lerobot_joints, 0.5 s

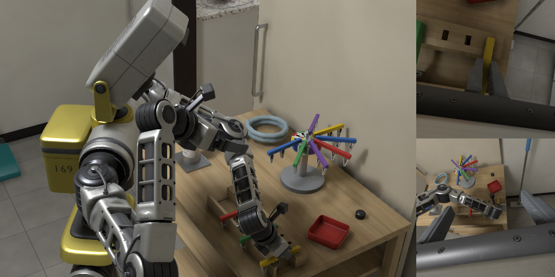R joints 89 59 -22 132 -74 90 37, 319 -152 547, 58 60 -55, 70 -72 -5, 110. L joints 66 1 -100 74 -143 89 118, 494 11 52, 47 33 -82, 57 -82 0, 11. Torso joints 481. Base. Camera 368 -1201 1236, -6 83 -55, 100 8 1
{"right_j1.pos": 88.7, "right_j2.pos": 59.1, "right_j3.pos": -22.5, "right_j4.pos": 131.6, "right_j5.pos": -73.8, "right_j6.pos": 89.6, "right_j7.pos": 37.2, "right_grip.pos": 100, "left_j1.pos": 66.1, "left_j2.pos": 1.1, "left_j3.pos": -100.4, "left_j4.pos": 74.0, "left_j5.pos": -142.9, "left_j6.pos": 89.1, "left_j7.pos": 117.7, "left_grip.pos": 10, "t1.pos": 480.8, "forward.pos": 0.0, "left.pos": 0.0, "turn_left.pos": 0.0}

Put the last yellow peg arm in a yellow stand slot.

{"right_j1.pos": 88.7, "right_j2.pos": 59.1, "right_j3.pos": -22.5, "right_j4.pos": 131.7, "right_j5.pos": -73.8, "right_j6.pos": 89.6, "right_j7.pos": 37.2, "right_grip.pos": 100, "left_j1.pos": 68.3, "left_j2.pos": 2.3, "left_j3.pos": -98.9, "left_j4.pos": 77.6, "left_j5.pos": -141.4, "left_j6.pos": 91.9, "left_j7.pos": 117.3, "left_grip.pos": 0, "t1.pos": 480.7, "forward.pos": -0.2, "left.pos": -0.1, "turn_left.pos": 0.0}
